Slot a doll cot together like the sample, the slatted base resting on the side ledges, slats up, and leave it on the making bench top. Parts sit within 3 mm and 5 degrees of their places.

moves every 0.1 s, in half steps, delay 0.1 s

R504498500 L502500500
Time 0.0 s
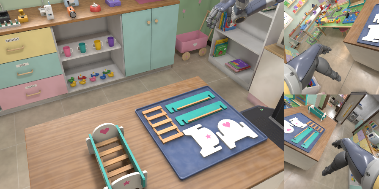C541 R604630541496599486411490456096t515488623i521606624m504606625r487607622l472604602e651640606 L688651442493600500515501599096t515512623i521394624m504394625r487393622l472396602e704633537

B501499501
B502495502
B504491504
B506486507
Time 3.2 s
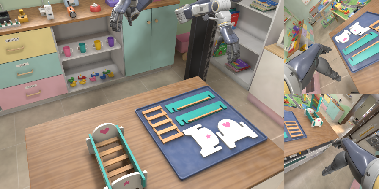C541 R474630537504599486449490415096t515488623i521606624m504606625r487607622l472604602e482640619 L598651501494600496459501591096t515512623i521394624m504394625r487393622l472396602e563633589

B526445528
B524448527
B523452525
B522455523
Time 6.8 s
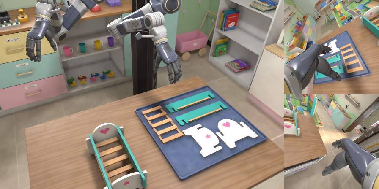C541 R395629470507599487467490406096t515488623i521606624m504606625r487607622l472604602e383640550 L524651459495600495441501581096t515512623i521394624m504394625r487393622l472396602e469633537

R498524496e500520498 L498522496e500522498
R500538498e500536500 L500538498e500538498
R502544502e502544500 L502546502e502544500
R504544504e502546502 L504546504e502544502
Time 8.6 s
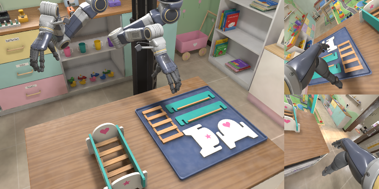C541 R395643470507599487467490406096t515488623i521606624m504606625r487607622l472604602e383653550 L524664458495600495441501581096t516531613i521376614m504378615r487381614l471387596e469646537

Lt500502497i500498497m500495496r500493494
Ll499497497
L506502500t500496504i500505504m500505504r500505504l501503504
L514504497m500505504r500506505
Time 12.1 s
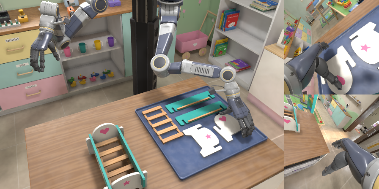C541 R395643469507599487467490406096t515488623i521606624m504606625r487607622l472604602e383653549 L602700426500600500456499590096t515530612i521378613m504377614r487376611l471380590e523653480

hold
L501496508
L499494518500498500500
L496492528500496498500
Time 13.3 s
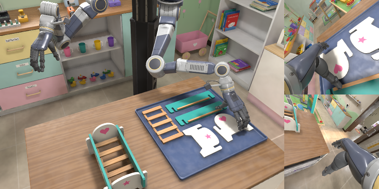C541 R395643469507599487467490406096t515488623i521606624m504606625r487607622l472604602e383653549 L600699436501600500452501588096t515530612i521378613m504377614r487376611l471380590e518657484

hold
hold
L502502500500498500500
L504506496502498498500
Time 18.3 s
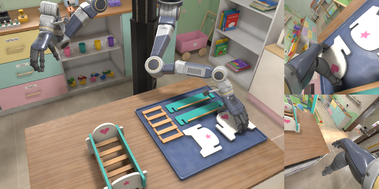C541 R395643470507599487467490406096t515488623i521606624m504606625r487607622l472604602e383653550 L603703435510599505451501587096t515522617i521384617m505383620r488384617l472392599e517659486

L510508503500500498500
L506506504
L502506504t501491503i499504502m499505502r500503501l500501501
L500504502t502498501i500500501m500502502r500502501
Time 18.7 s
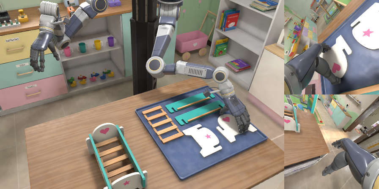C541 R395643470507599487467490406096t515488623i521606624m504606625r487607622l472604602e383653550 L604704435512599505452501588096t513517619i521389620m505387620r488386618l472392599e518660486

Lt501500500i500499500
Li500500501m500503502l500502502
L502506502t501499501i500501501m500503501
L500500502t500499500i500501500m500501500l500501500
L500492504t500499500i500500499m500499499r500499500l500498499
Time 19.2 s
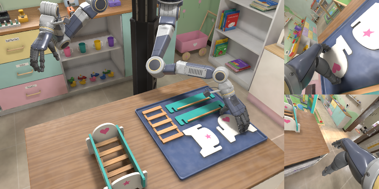C541 R395643470507599487467490406096t515488623i521606624m504606625r487607622l472604602e383653550 L604704435512599505452502588096t514517620i521389621m505388622r488388619l472394601e518660487

L500486502t500502499i500498498m500497498r500498499l500496497
L500484502t500505498i500494497m500494496r500494496l500493495
L498486502t501510496i500490494m500490493r500494495l499488490
Lt500509495r500493495e496492494
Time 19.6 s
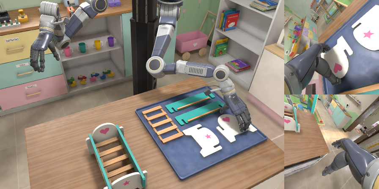C541 R395643469507599487467490406096t515488623i521606624m504606625r487607622l472604602e383653550 L604702436512599505451501587096t514520618i521385618m505383619r488384616l472388597e518659486

L500496502t500507496i500494496r500493495
Lt499504497m499499499
Lt501502499
L500498502t501501499
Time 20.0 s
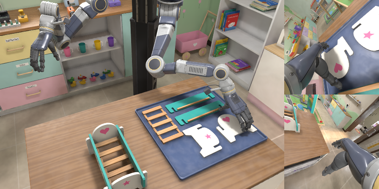C541 R395643469507599487467490406096t515488623i521606624m504606625r487607622l472604602e383653550 L604701436512599505452501587096t514529613i521378613m504377614r488376611l471381590e518658485

hold
L500500500498500502500
L500502500496502504500
L498508500496504506500
L498514498497504508500
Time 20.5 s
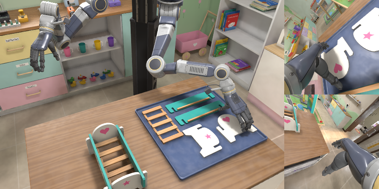C541 R395643469507599487467490406096t515488623i521606624m504606625r487607622l472604602e383653550 L604701435510599504452501588096t515529613i521378613m504377614r488376610l471381590e518658485

L498518498497504508500
L500518500496502506500
L500514502
L500508502
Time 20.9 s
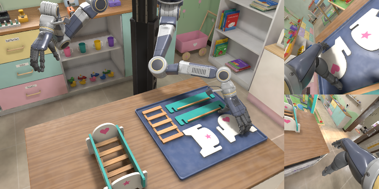C541 R395643469507599487467490406096t515488623i521606624m504606625r487607622l472604602e383653550 L604705435504600501454501589096t515529613i521378613m504377614r488376610l471381590e520659485

L500504502
hold
hold
Lt500499501i500501502m500502502r500503502l501503503
L500500502t500496502i500504503m500504503r500505504l501505505
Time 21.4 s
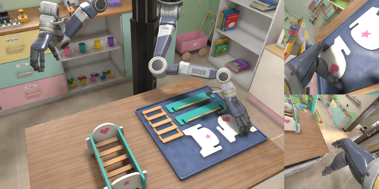C541 R395643469507599487467490406096t515488623i521606624m504606625r487607622l472604602e383653550 L604706435504600501454501589096t515529613i521378613m504377614r488376611l471381590e521659485

L500502500500502500500i500505504m500505504
Lt500497502i500505503r500504503
L500502502t500499501
Li500501500
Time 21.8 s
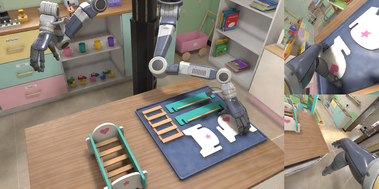C541 R395643470507599487467490406096t515488623i521606624m504606625r487607622l472604602e383653550 L604707434505600501455501589096t515525615i521382617m504381618r488382615l472385595e521659485

Lt500499501
Lt500499500i500502501r499505503l500505504
Lt500495502i500504502m500503501
Lt500491503i500507503m500505501r500504502
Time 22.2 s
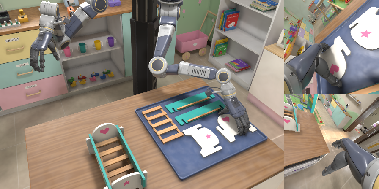C541 R395643470507599487467490406096t515488623i521606624m504606625r487607622l472604602e383653550 L604707434505600501455501589096t515525616i521383617m504381618r488384616l472388597e521659485

Lt500490504r500502501
Lt500489504i500507503m500506502r500503501l500502501
hold
Li500508504
Lt498492503
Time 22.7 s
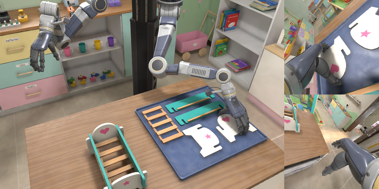C541 R395643470507599487467490406096t515488623i521606624m504606625r487607622l472604602e383653550 L604707435505600501455501589096t516521617i521383617m504383618r487383616l472392600e521659485

Li500509504r501504502
hold
L500500502
L500498502
L500494502502500498500t498492503m501505502r500505502
L500486502502502496500
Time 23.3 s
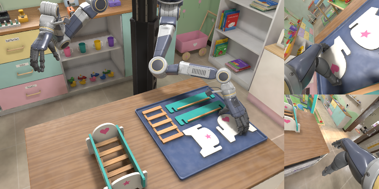C541 R395643469507599487467490406096t515488623i521606624m504606625r487607622l472604602e383653550 L604706434505600501455501589096t516522617i521383618m504383619r488384617l472392600e521659485

L502480502504502494500
L504476504505502492500
L511482507503502492500
L517492509502502494500t500489503i499508503m500505502l500502502
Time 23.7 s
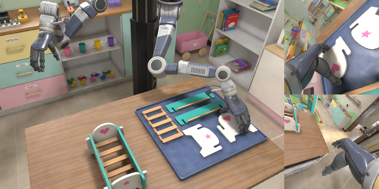C541 R395643469507599487467490406096t515488623i521606624m504606625r487607622l472604602e383653550 L604703435509599504456500590096t515521618i521386619m504385620r488387618l472392600e520659485

L517504509502500496500t501493502i500504502r500501500
L511512507t501508498i500496500m499500502r500502502l500503502e504500498
L504512504t500505500i500497500m499502502r500504502l500505503
L500508502t500502501i500501502m500503503r500504502
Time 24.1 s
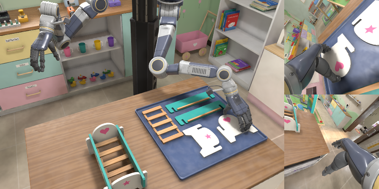C541 R395643470507599487467490406096t515488623i521606624m504606625r487607622l472604602e383653550 L608703436513599505456501590096t515515621i521390622m504389622r488389620l472395602e521659485

Li500506503m500504503r500505501l500502501
Lt500495503i500506503m500504503r500504501
Lt501500500i500506502m500506502r500506501
Li500505502m500507501r500506500
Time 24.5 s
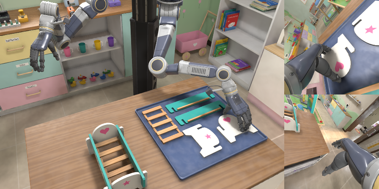C541 R395643470507599487467490406096t515488623i521606624m504606625r487607622l472604602e383653549 L607703436514599504457502590096t515515622i521394624m504390624r488395621l472398603e521660485

Lt500502498i500492496m500498498r500492497l500493496
L500502504502500502500t500511494i501484490m501488492r500485494l501487491
L498492502500500500500t501517489i501479486m501487491r500482492l500484488
L500488500t502512493i500486489m500488491
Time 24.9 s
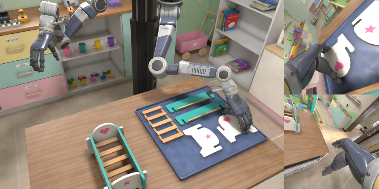C541 R395643470507599487467490406096t515488623i521606624m504606625r487607622l472604602e383653550 L607703436513599504457502590096t515522618i521385619m504384620r488387618l472388597e521660485

L500488502t500505497i500495496m500495496r500492494l499496496
L498494500498500504500t500500499i500501501l499497497
L494498496495502510500t498499499i500502502
L494500496495502512500t499499500
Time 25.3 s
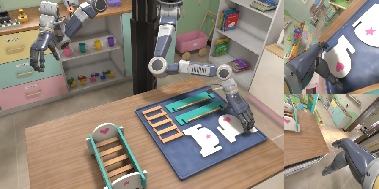C541 R395643470507599487467490406096t515488623i521606624m504606625r487607622l472604602e383653549 L607702436512599503457503590096t516530613i521376612m504376614r488377611l472382592e521659485

L494500498495500510500
L496506500496500506500
L498510502
L500508502
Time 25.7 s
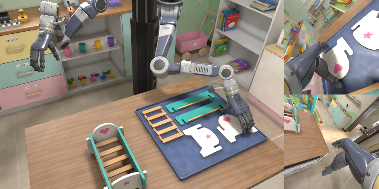C541 R395643469507599487467490406096t515488623i521606624m504606625r487607622l472604602e383653549 L606703435505600500457503590096t515529613i521377613m504376614r488377610l471381590e522658484

L500504502
L500502502
hold
hold
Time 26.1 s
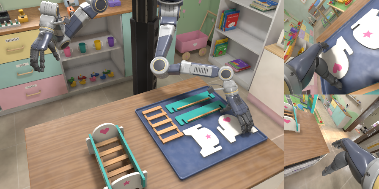C541 R395643469507599487467490406096t515488623i521606624m504606625r487607622l472604602e383653549 L606704435505600500457503590096t515529613i521377613m504376614r488377610l471381590e523659484

hold
L500504502502500502500
L500510502
L502510502502500502500
L502508502
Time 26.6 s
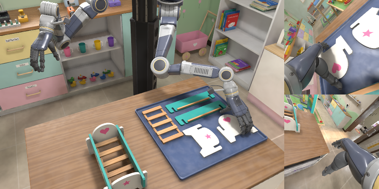C541 R395643469507599487467490406096t515488623i521606624m504606625r487607622l472604602e383653549 L606705435504600501457501590096t515529613i521377613m504376614r488377610l471381590e523659484

hold
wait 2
L498500502t500495503i500505504m500505504r500503503l501505505
L498502502
L500504502i500505504m500505504r500504503
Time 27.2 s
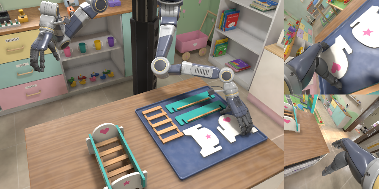C541 R395643470507599487467490406096t515488623i521606624m504606625r487607622l472604602e383653549 L606706435504600501457500590096t515528614i521378614m504377615r488377611l471382591e523659484

L500504502i500501500m500504502r500505503
L500506502m500503502
L500508502t500498502
Lt500496502i500503502m500502501
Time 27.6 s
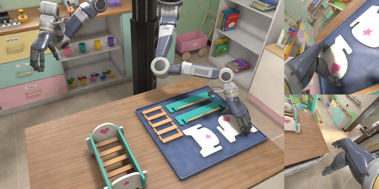C541 R395643470507599487467490406096t515488623i521606624m504606625r487607622l472604602e383653549 L606707435504600501457501590096t515525616i521381616m504381618r488382615l472386595e523659485

Lt500489504i500508504m500505501
Lt501479507i499513506m500508503r500502501l500505503
Lt501479507
Lt501481506i500510504
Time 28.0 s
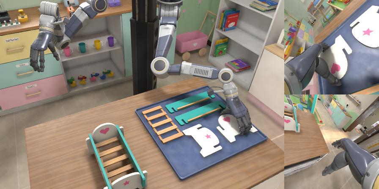C541 R395643470507599487467490406096t515488623i521606624m504606625r487607622l472604602e383653550 L606707435505600501457501590096t515523617i521383617m504382618r488383615l472387596e523660485

Li500511505m500508503r500502501l499500500
Lt501483505i500511504m500508502
L500508502i500512505r500503501
L500506504t500482506m500509503l499499499
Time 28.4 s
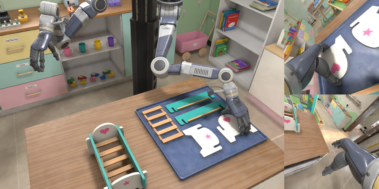C541 R395643470507599487467490406096t515488623i521606624m504606625r487607622l472604602e383653549 L606706435505600500457502590096t515521617i521383618m504382619r488383615l472394601e523660485

L500502502502500500500
L500496502504500498500m500508503e494494496
L498490502505498492500r500501501e486494499
L496484502507498487500
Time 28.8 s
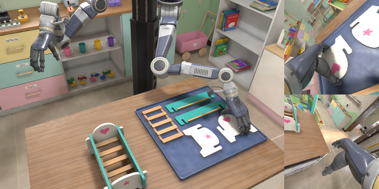C541 R395643469507599487467490406096t515488623i521606624m504606625r487607622l472604602e383653549 L606706435505600502457501590096t515522618i521383618m504383620r488384615l472396602e523659484

L498482502509500485500r500501501
L502484504507500485500
L508490505505500490500t499483505r500503501
L515494509502500498500
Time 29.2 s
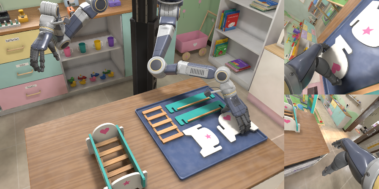C541 R395643469507599487467490406096t515488623i521606624m504606625r487607622l472604602e383653550 L606703435516599507457500590096t515521618i521384618m504383620r488384616l472396602e519660486

L517500511498500504500
L513506507496500506500
L508506503496500506500
L502504502496500504500
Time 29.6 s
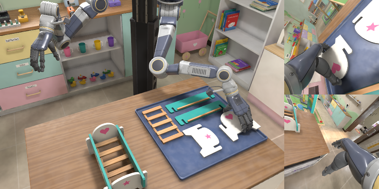C541 R395643469507599487467490406096t515488623i521606624m504606625r487607622l472604602e383653550 L609704436515599507457500590096t515521618i521384618m504383620r488385616l472396602e522659485

L500502504
hold
L500500502500500502500
hold
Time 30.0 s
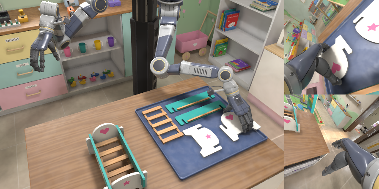C541 R395643470507599487467490406096t515488623i521606624m504606625r487607622l472604602e383653550 L609704436513599505457501590096t515521618i521383618m504383620r488384616l472396602e523660485

Lt499487504i499508503m500505501r500502501
L498502502t500496501i500503501m500502500r500501500l500499500
L496504502500500502500t499501500i500499500m500499500r500499499
L496504500t501503499i500498499m500498499r500498499l500499499
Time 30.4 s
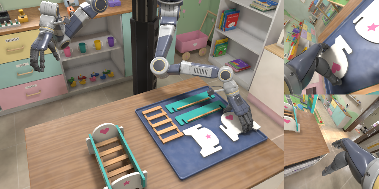C541 R395643470507599487467490406096t515488623i521606624m504606625r487607622l472604602e383653550 L609704436512599505457501590096t515521618i521382617m504382619r488383615l472395602e523659485

L496504500498498502500t501504498i500498498m500497498r500497498l500497498
L494504500498498504500t502503498i500498498
L494502500t497502498m500498498
Lt498501499
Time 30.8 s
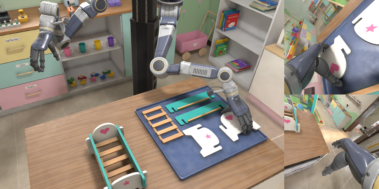C541 R395643469507599487467490406096t515488623i521606624m504606625r487607622l472604602e383653550 L608706436510599504456501590096t517525616i521379615m504379617r488380613l472393600e522660485

Lt499500499r500501500l500499499
Li500501500r500500501l500492494
Lr500499500
Lt500498502i500506504m500506503r500503502l500505503
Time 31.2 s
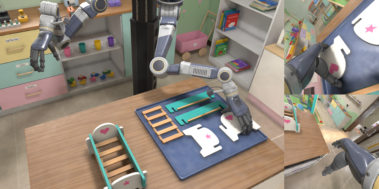C541 R395643470507599487467490406096t515488623i521606624m504606625r487607622l472604602e383653550 L607706436510599504456501590096t515526615i521379615m504379617r488380613l472388597e522660485

Lt500495503m500506504r500506504l500505504
Li500500499m500506504l500505504
Lt500498501i500502501m500501500r500506504
Lt500496502i500504502r500501500l500498499
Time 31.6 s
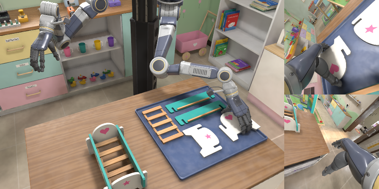C541 R395643470507599487467490406096t515488623i521606624m504606625r487607622l472604602e383653550 L607705436510599504456501590096t515524616i521382616m504383620r488383616l472392600e522660485

Lt500492503i500507503m500502499r500502501
Lt499490503i500507503m500503500r500503501
L500500502t499492503m500504501r500503501
hold
L500500502
hold
R502498502t500504501i500496501m500496500r500496500l500497502
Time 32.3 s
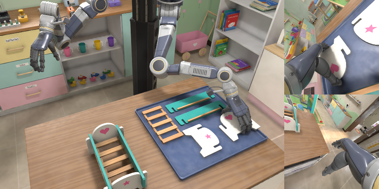C541 R395643469507599487467490406096t515488623i521606624m504606625r487607622l472604602e383653550 L607705436510599504456501590096t515522617i521382617m504383619r487383616l472392600e522660485

R510500501498498500500t500511501i500488501m500488500r500488500l500491505 L500498502
R522500498494494500500i500487501m500488500r500488500 L500494502
R540500495490490501500t500513500i500489500m500488500r500488500l501491504 L496486502
R558502492484484501500t500512500i500489500m500488500r500488500l501490503 L492476501500502502500t498493502r501502501
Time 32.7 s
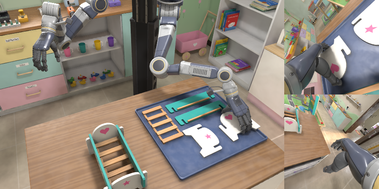C541 R398643469507599485470487406080t515499624i521593626m504595625r488595622l472596607e384654550 L607705436510599504456500590096t515522617i521383617m504383619r487383616l472392600e522660485

R573504489480480499500t500513500i500489500m500488500r500488500l501490502 L478466500500504504500
R585504486476476500500t500513500i500489500m500488500r500488500l500488501 L464460499500504506500e481482489
R593504485474474502500t500512500i500489500m500488500r500488500l500488500 L446458496503508510500e473478488
R595504485474474502500t500510500i500493500m500490500r500493500l500490500 L431456495505510514500e471476490
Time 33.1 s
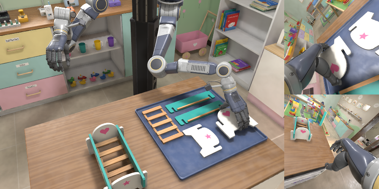C541 R416644465510595471485472405051t515514624i521580626m504580625r488580622l473582609e389660550 L601698436506600505458499591096t515521617i521382617m504383619r488383616l472392600e519657484

R595504483474474500500t500502500i500494500m500495500r500495500l500496500 L423456496505512516500e468478494
R593504483474476500500t500502500i500496500m500497500r500497500l500498500 L419456494505512518500e468476494
R593504485474476500500i500498500m500499500 L417458494505512518500e466476494
R593504485472474500500t500506499i500497499m500498499 L415458494505512518500e466474496
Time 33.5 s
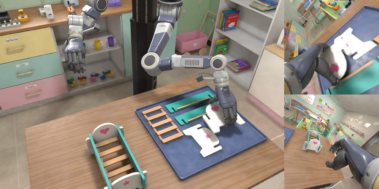C541 R434644461515589457501457410038t515520624i521572626m504573625r488573622l473575609e397667551 L586690434497600508466492594096t515521617i521382617m504383619r488383616l472392600e512653482

R593506483474474500500t500501500i500499500m500499500 L415458494505512518500e466474496
R593506483474474500500t500501500 L415458492505512518500e468472496
R593506483474474500500i500501500 L417458494505512518500t498495502m501505502r500503501e468472498
R593504483472474500500 L417458494505512518500e468470500
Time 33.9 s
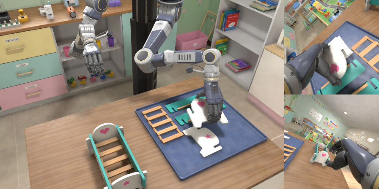C541 R457645455525578443520438424034t515522624i521571626m504571625r488572622l473574609e404672552 L565680433484598513477483596096t515521617i521382617m504383619r488383616l472392600e505647482

R593506483474474500500 L417458494505512516500e468470502
R593506483474474500500 L417458494505512516500
R591506481474474500500 L415458492505512518500
R591504481474476500500 L415460492505512518500
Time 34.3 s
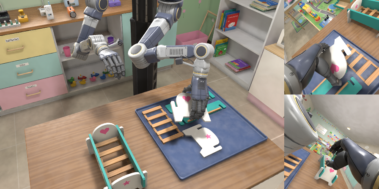C541 R479646451537567435534425443034t515522624i521571625m504571625r488572622l473574609e408673550 L546671431474595519489477597096t514522617i521383617m504383619r488383616l472392600e498641483

R591504481474476502500 L417460494505512518500
R589506482474476502500 L421460496505512516500e472466504
R577504482476478500500 L431464495503512514500e476468504
R561502488482482499500 L444472496503508512500t500494502m500504501r500502500e484476503
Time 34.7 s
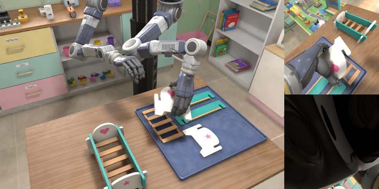C541 R499647446548554431544417465034t515522624i521571625m504571625r488572622l473574609e409669541 L528663430465590525500473596096t514522617i521383617m504383619r488383616l472392600e491635484

R541500491488488499500 L462480499503506508500e488484503
R526500496492492499500 L476486500500504506500
R512498499 L488492501t500494502r499500500
L496496502
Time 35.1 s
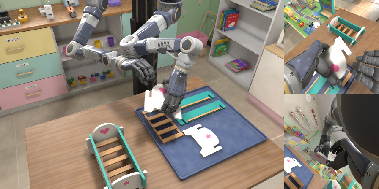C541 R507648444554549431546414475034t515522624i521571625m504571625r488572622l473574609e409662533 L521659429461588528506472596096t515522617i521383617m504383619r488383615l472392600e489631485

hold
hold
Lt499495502m500505501r501501500
hold
R500498504
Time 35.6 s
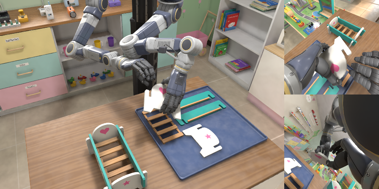C541 R507648444554548431546414476034t515522624i521571625m504571625r488572622l473574609e409662532 L521659429460587528506472596096t515522617i521383617m504383619r487382615l472392600e488630485

R500498506
hold
hold
hold
